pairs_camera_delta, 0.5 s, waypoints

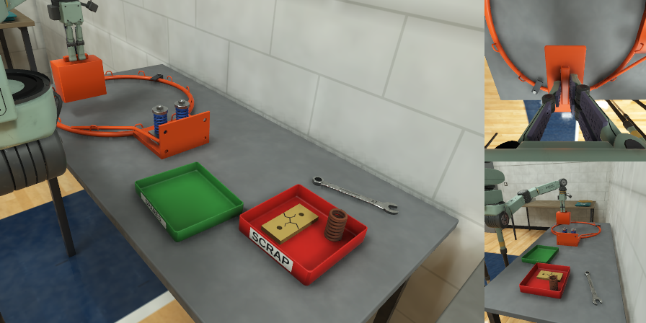R -497 -321 1085, -7 84 54, 66 44 -61, 13. Base. Camera 536, 7 -84 -54

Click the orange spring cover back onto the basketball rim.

position x=+174 y=+3 z=-100 rotation rx=-0.1 ry=+0.0 rz=+0.1 grip=-13
